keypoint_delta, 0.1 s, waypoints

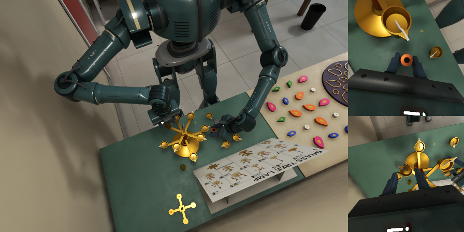R -96 715 326, 0 100 0, 91 0 41, 45. L 113 881 347, -52 84 17, 31 0 95, 34. Base. Camera 913, -8 89 45, 100 9 0

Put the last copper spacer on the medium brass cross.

R499486487486499506512499499 L500500500489500469510500530 B500500500
